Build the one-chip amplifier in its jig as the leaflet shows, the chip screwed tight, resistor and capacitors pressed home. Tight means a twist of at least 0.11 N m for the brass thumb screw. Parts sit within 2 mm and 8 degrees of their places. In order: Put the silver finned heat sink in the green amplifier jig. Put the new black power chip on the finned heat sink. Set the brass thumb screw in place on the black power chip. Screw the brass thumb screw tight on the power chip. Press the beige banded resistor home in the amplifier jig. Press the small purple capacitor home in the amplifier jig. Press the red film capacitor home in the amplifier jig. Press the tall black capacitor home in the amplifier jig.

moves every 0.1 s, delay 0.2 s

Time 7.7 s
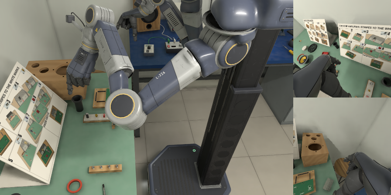C544 R471645507475594476420494559072t515488623i515606624m506544575r490540567l479539560e554657486 L439638414494596528555480581072t515512623i515394624m506456575r490460567l479461560e485613356

hold
hold
hold
R497501500
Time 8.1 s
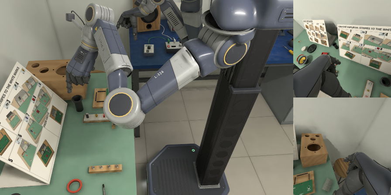C544 R473644507475594477420493560072t515488623i515606624m506544575r490540567l479539560e554657486 L441637414494596528555480581072t515512623i515394624m506456575r490460567l479461560e485613356

hold
hold
hold
hold
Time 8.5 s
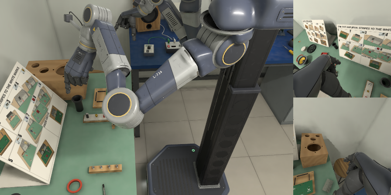C544 R471644507475594476420494559072t515488623i515606624m506544575r490540567l479539560e553657486 L439638414494596528555480581072t515512623i515394624m506456575r490460567l479461560e485613356

R497512499504500497500t500504501i500496501 L504505496498506500500t500496501i500504501e502495493
R491525498509500493500t500505501 L506512492495512499500t500488502i500511502e506495485
R488534495514500488500i500494501 L507514489492518498500t500489501i500513501e508496483
R487540495518500485500t500505501i500494501r500500499 L508514490490523497500t500488500i500513500e508496483
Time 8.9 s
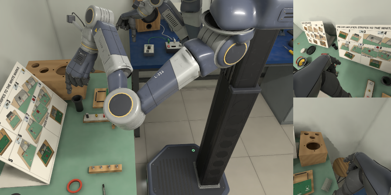C544 R470650507480596483420494559066t515491624i515602625m506544575r490540567l479539560e556656487 L441640412497597525561483577064t515507624i515400625m506456575r490460567l479461560e486612353

R486544495520500484500t500511502i500489502m500500498r500500498l500500498 L509515490488527497500t500490500i500511500e508494483
R485546495521501483500t500502500i499500500m500499500r500500499l500500499 L509516491487529497500t500489500i500512500e509494482
R485547495522501483500i500503499l500500501 L509515491487530497500t500488500i500512500e509492483
R485547496522500483500i500505499m500500501r500500501l500500501 L509515491487530497500t500490500i500512500e509491483
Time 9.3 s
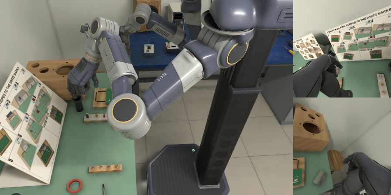C544 R464669506505599511419497558054t515499625i515593626m506544574r490540565l479539559e552657491 L445647407507600506586490550041t515492625i515417626m506456575r490460567l479461560e490610345

R486546496520500484500 L510516490487530498500t500490500i500512500e509490483
R488542496518500486500 L510516490487530498500t500491500i500512500e510490483
R492536497515500489500 L511515490488530499500t500491500i500511500e512490483
R496530498511500491500 L512516491488530501500t500489500i500506500e513489482
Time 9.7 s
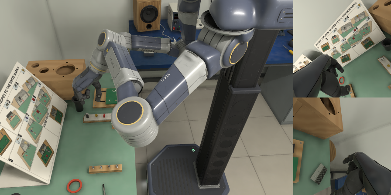C544 R459688505528587540418499558060t515496624i515598625m506543575r490540566l479539560e540658493 L448654402509598482599493508020t515480625i515432626m506456574r490460567l479461560e494606338

R499525499508500493500 L513517490489530505500t500495499i500506499r500500499e518491480
R500520500506500496500 L513517489491529507500t501481494i503520493m500500498r500500497l500500498e523491477
R501512500503500498500 L514518488492529509500t500497500i500502500m500500499r500500499l500500499e528490475
L514518487492530510500t501489497i502509497m500500499r500500499l500500499
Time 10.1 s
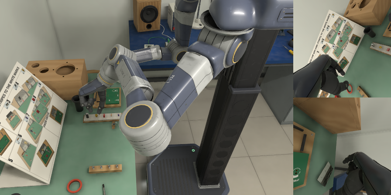C544 R458699505537577552418500558060t515496624i515598625m506543575r490540566l479539560e534658492 L452661397491593466594496465002t515467623i516445624m506456574r490460565l479461559e501601329

L514518487492530510500t499505502i498490503m500500501r500500501l500500501
L514518487493530510500t499504502r500500501
L513518487493530511500
L513518486493530511500
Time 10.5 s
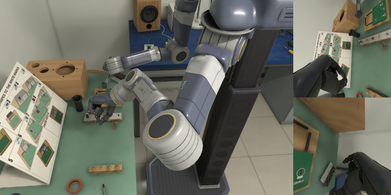C544 R458700505537577553418500558060t515496624i515598625m506543575r490540566l479539560e533658492 L457669391461585465569502427001t515465624i516442625m506456574r490460566l479461559e516597319

L513519486493531510500
L512518486493529509500i500499500
L508511492496518506500
L503503498
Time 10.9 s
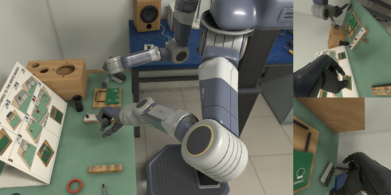C544 R458700505537577552418500558060t515496624i515598625m506543575r490540566l479539560e533658492 L461677385436574480530500404005t515467625i516440626m506456574r490460566l479461559e535597314

hold
L500499501
hold
hold
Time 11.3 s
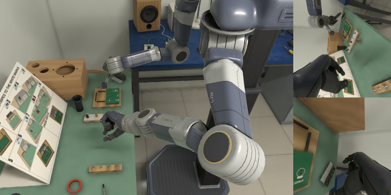C544 R458700505537577552418500558060t515496624i515598625m506543575r490540566l479539560e533658492 L462678385433573483524499403005t515467625i516440625m506456574r490460566l479461559e538598313

hold
L502498501
hold
R501500501
hold
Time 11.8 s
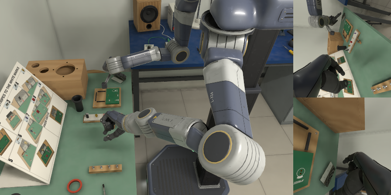C544 R458700505537577552418500558060t515496624i515598625m506543575r490540566l479539560e533658492 L462678385434573483525500403005t515467625i516440625m506456574r490460566l479461559e538598313

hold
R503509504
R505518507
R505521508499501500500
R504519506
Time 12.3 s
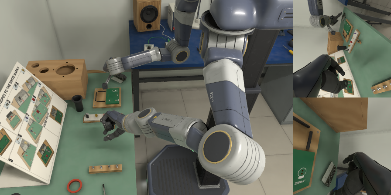C544 R459704506537577552418500558060t515496624i515598625m506543575r490540566l479539560e535658492 L462678385434573483525500403005t515467625i516440625m506456574r490460566l479461559e538598313

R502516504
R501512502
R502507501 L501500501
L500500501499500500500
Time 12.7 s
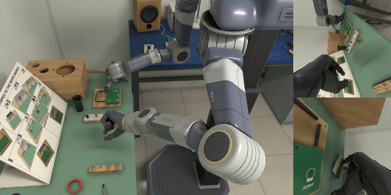C544 R459711508537577552419499559060t515496624i513599625m506543575r490540566l479539560e535658492 L462678385434573483525500403005t515467625i516440625m506456574r490460566l479461559e538598313

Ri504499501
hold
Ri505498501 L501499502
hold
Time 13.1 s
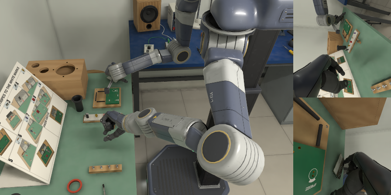C544 R459711508536577553419498558061t515495624i512599625m506543575r490540566l479539560e535658492 L462678385434573482525499403005t515467625i516440625m506456574r490460566l479461559e537597313

R502499501i506498501
R501495501i506497501
R497494502i505497501
R492494503i503498501
R489496504499499499500
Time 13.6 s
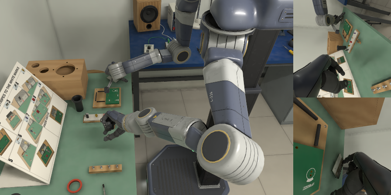C544 R459710508537577552419499559060t515495624i517598625m506543575r490540566l479539560e535658492 L462678385434573482525499403005t515467625i516440625m506456574r490460566l479461559e537597313

R487499504i498501500
R491503503i497501499
R495507502i497501499
R499510501
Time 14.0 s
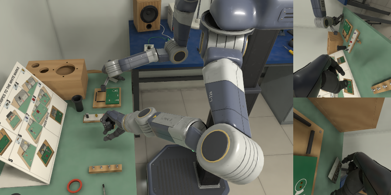C544 R454709509538577552418501558060t515495624i518597626m506543575r490540566l479539560e530657492 L462678385434573482525499403005t515467625i516440625m506456574r490460566l479461559e537597313

R501510501i499501500
R501506500
hold
hold
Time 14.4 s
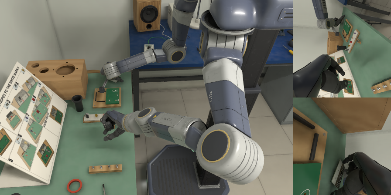C544 R453713510538577552418501558060t515495624i514598625m506543575r490540566l479539560e529657492 L462678385434573482525499403005t515467625i516440625m506456574r490460566l479461559e537597313

R501501501
R500501501500499500500t500501500i501499500
R499500500500497500500i502498500
R499500499500496500500t501502500
R499500499500497500500
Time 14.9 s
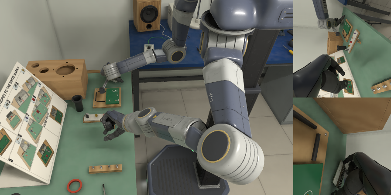C544 R453713510536577553417501556060t514496624i514597625m506543575r490540566l479539560e529657492 L462678385434573482525499403005t515467625i516440625m506456574r490460566l479461559e537597313

hold
R501500500
hold
Rt501506501i501494501
Rt500507500i500493500
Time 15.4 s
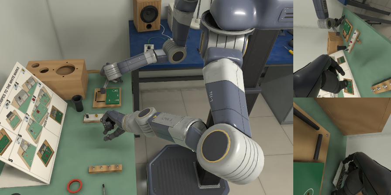C544 R452712509535577554416500554058t515497624i515597625m506543575r490540566l479539560e530657492 L462678385434573482525499403005t515467625i516440625m506456574r490460566l479461559e537597313

hold
Rt500505500i500494500
Rt501506500i501493500
Rt501506500
Rt501505500i501493500
Ri501495501
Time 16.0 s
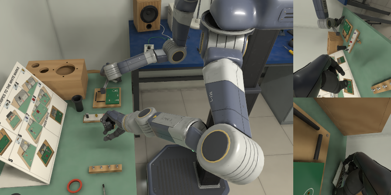C544 R452712509535577554416500554044t514506624i515587625m506543575r490540566l479539560e530657492 L462678385434573482525499403005t515467625i516440625m506456574r490460566l479461559e537597313

Rt501511500i501488500m500500498r500501498l500500498
Rt502519499i502480499m500500497r500500497l501500497
Rt502522498i502478498m500500497r500500497
Rt502522498i502477498m500500497r500500497l501501497
Rm500500497r500500497
Rm500500497r500500497l500500498
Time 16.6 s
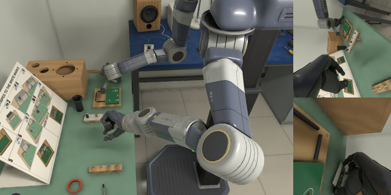C544 R452712509535577554416500554041t514508624i514586625m506544571r490540563l479539556e530657492 L462678385434573482525499403005t515467625i516440625m506456574r490460566l479461559e537597313

Rm500500497r500500497l500500498
R501500501
R501494501499498500500m500500497r500501497l500501498
R502488501499495500500
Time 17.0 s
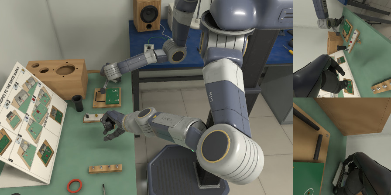C544 R452712509535577554416500554042t514508624i514586625m506544567r490540559l479540553e530657492 L462678385434573482525499403005t515467625i516440625m506456574r490460566l479461559e537597313

R502483501500492500500m500500497l500501498
R501482499500489501500m500501498r499501499
R501483496500485501500
R501485493500481500500
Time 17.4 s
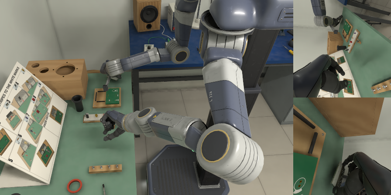C544 R452706509528577557410501544042t514508624i515585625m506544564r490541557l478541551e536658493 L462678385434573482525499403005t515467625i516440625m506456574r490460566l479461559e537597313

R499489488500476500500m500501499r500502499l500501500
R498493484500472500500
R498497481499469500500
R497499479499468501500
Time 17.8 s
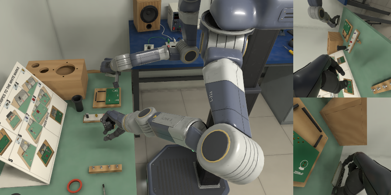C544 R451701504507577563401501510042t515508624i515585625m506545563r490543556l478542551e548657493 L462678385434573482525499403005t515467625i516440625m506456574r490460566l479461559e537597313

R497499479499468501500
R497499478499467500500
R497499479499467500500
R496500480499467500500
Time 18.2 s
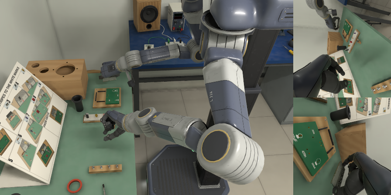C544 R448701494477578558407501462043t515508624i515585625m506545563r490543556l478542551e559655493 L462678385434573482525499403005t515467625i516440625m506456574r490460566l479461559e537597313

R496499481499467500500
R496499482499468500500
R495499481499468500500
R495500480499467500500
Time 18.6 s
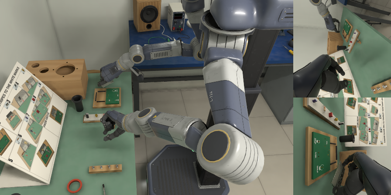C544 R445701485453579540436500423043t515508624i515585625m506545563r490543556l478542551e560655495 L462678385434573482525499403005t515467625i516440625m506456574r490460566l479461559e537597313

R494500480499467500500
R494500481499468500500
R495502483499471500500
R496505487500475500500
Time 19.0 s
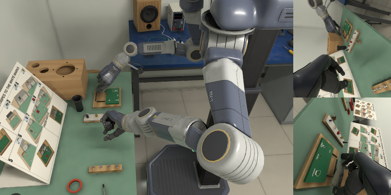C544 R442701475440579513479500402043t515508624i515585625m506545563r490543556l478542551e551657493 L462678385434573482525499403005t515467625i516440625m506456574r490460566l479461559e537597313

R498509491500482500500
R499512495499489500500
R500509499499494500500
R501504500
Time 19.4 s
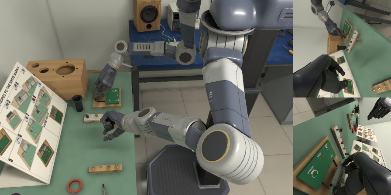C544 R440705470438579495507499400043t515508624i515585625m506545563r490543556l478542551e542658490 L462678385434573482525499403005t515467625i516440625m506456574r490460566l479461559e537597313

hold
hold
R503501502500500503500
R504503503500500505500
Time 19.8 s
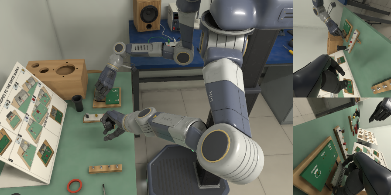C544 R440706470439579494509499400043t515508624i515585625m506545563r490543556l478542551e541658490 L462678385434573482525499403005t515467625i516440625m506456574r490460566l479461559e537597313

R504505503500500505500
R503505502500500503500
R502505502
R502504501t500522498
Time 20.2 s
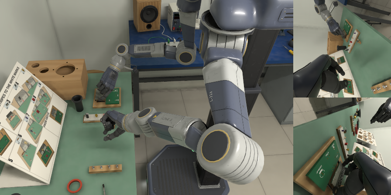C544 R441707471434575494509499400043t515508624i515585625m506545563r490543556l478542551e544658490 L462678385434573482525499403005t515467625i516440625m506456574r490460566l479461559e537597313

hold
R502500501
hold
hold
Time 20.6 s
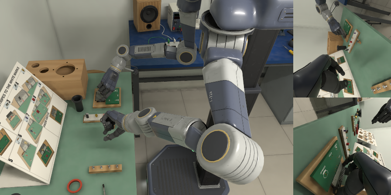C544 R441709471434575494509499400043t513508624i515585625m506545563r490543556l478542551e544658491 L462678385434573482525499403005t515467625i516440625m506456574r490460566l479461559e537597313

hold
Rt501511500i501489500
Rt500499500i500499500
Rt500499500i500501500
Rt500498500i500502500
Rt500497500i500503500
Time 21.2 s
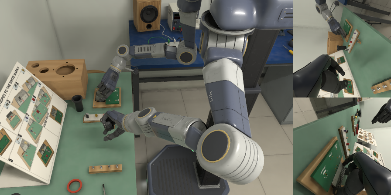C544 R442709471434575494509499400045t513506624i514587625m506545563r490543556l478542551e544658491 L462678385434573482525499403005t515467625i516440625m506456574r490460566l479461559e537597313

R501500500t500494500i500506500m500499503r500499502l500499501
Rt501496500m500499506r500500504l501498505
Rr500499504l500499503
Rt501500500i501500500m500500506r500497504l501499505
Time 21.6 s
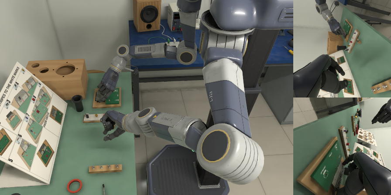C544 R442709471434575494509499400053t514501624i514593625m506544566r490543558l478541553e544658491 L462678385434573482525499403005t515467625i516440625m506456574r490460566l479461559e537597313

Rm500500505r500498504l501499504
Rm500499505r500499505
Rl500500502
Rl500500501
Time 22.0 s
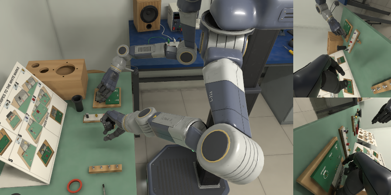C544 R442709471434575494509499400052t515501624i515593625m506544573r490540564l479539558e544658491 L462678385434573482525499403005t515467625i516440625m506456574r490460566l479461559e537597313

Ri500501500
Rt501497500i500504500
Rt501492500i500508500
Rt500489499i500510499
Rt500491498i500508498
Rt500495499
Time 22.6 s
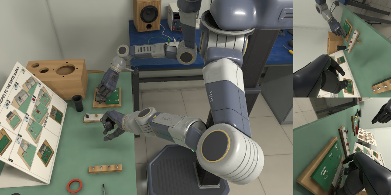C544 R442709471434575494509499400061t515495624i515600625m506543574r490540566l479539559e544658491 L462678385434573482525499403005t515467625i516440625m506456574r490460566l479461559e537597313

hold
hold
Ri500503499
hold
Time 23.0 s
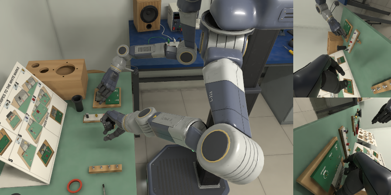C544 R442709471434575494509499400070t515488623i515602625m506543574r490540566l479539559e544658491 L462678385434573482525499403005t515467625i516440625m506456574r490460566l479461559e537597313

R501496501t500508502i500491501
R501490501500500498500t500511501i500488501
R501485499501500495500t500513501i500489500
R501483497501500492500t500510498i500495498
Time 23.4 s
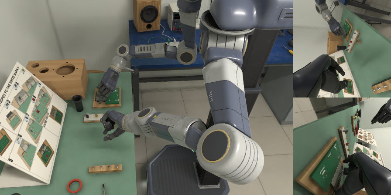C544 R442707471435576494509499400059t515495625i515594627m506543574r490540566l479539559e544658491 L462678385434573482525499403005t515467625i516440625m506456574r490460566l479461559e537597313

R502486493500500491500t500509492i500492488
R504490489500500492500t500512484i500489482
R507494485500500493500t500510485i501491485
R508497482500500493500t501511490i501491493
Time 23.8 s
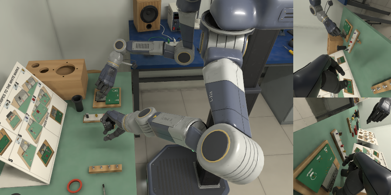C544 R443701468444583494509499400036t516510617i515580615m506543574r490540566l479539559e541658490 L462678385434573482525499403005t515467625i516440625m506456574r490460566l479461559e537597313

R509499480500499494500t501511496i501490499
R509500480500499494500t501509499i501488500
R509500480500500494500t501509500i501495500
R509500480500500494500t500503500i500499499
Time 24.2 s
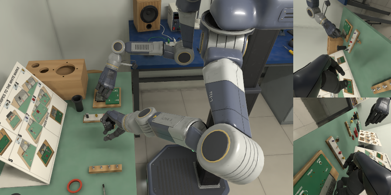C544 R447701459453588494509499400017t517524607i517568608m506543574r490540566l479539559e541658490 L462678385434573482525499403005t515467625i516440625m506456574r490460566l479461559e537597313

R509500480500500494500t500498499i501497498m500500499
R509500480500500494500t500497499i500497500m500500501
R509500480500500495500t500502500m500500501
R509500480500500495500
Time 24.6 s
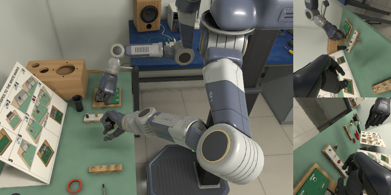C544 R451701450461592495509498400013t517525606i518564607m506543574r490540566l479539559e540658490 L462678385434573482525499403005t515467625i516440625m506456574r490460566l479461559e537597313

R509500480500500494500
R509500480500499494500t501503498i501496498m500500499r500500499
R509500480500499494500t501502500i500500499m500501500r500500501
R509500480500500494500i500501500r500500501
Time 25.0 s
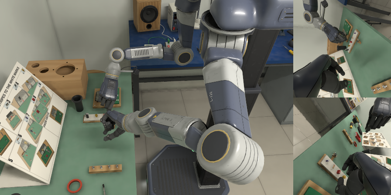C544 R454702441469595495509498400009t517529606i518563608m506543574r490540565l479539559e538658489 L462678385434573482525499403005t515467625i516440625m506456574r490460566l479461559e537597313

R509500480500500494500
R510500480500500494500
R509501482500500494500
R507503484500500493500
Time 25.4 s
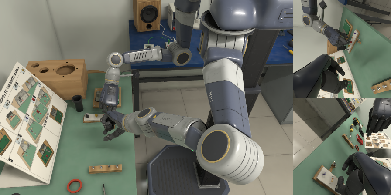C544 R458702432478597496509498400009t518530607i518564607m506544574r490540566l479539559e535658487 L462678385434573482525499403005t515467625i516440625m506456574r490460566l479461559e537597313

R506506487500499492500e490499489
R503510491500499491500
R502513495500500491500
R500514499500500492500
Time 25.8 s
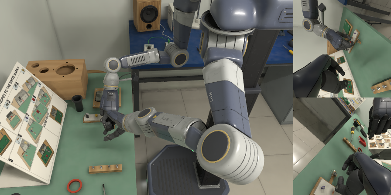C544 R461705426490599496510497401009t518530607i518564608m506544574r490540566l479539559e530657483 L462678385434573482525499403005t515467625i516440625m506456574r490460566l479461559e537597313

R500514500500500494500
R500512500500500496500
R501508501
R501503501
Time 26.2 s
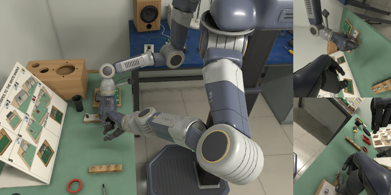C544 R461712425500600496509496400009t518530607i518564608m506544574r490540566l479539559e526656481 L462678385434573482525499403005t515467625i516440625m506456574r490460566l479461559e537597313

R501501501500500500500
hold
hold
hold
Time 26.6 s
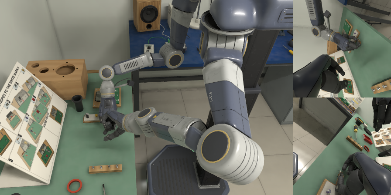C544 R461713425501600496509496400009t518530607i518564608m506544574r490540566l479539559e526656481 L462678385434573482525499403005t515467625i516440625m506456574r490460566l479461559e537597313

hold
R500499502
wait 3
Rt499505499i500495500
R501498501
Rt500504500i501495500
